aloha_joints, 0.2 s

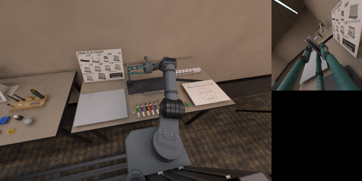R joints 26 -11 70 67 33 126 -3, 643 103 199, -2 100 0, 100 2 0, 33. Torso joints 687. Base. Camera 14 156 734, 60 -11 -79, -17 -98 0
[0.456, -0.186, 1.228, 1.172, 0.574, 2.200, -0.061, 0.26, 0.687, 0.000, 0.000, 0.000]

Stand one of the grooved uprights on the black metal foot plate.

[0.453, -0.183, 1.259, 1.151, 0.573, 2.198, -0.071, 0.00, 0.687, 0.000, 0.000, 0.000]
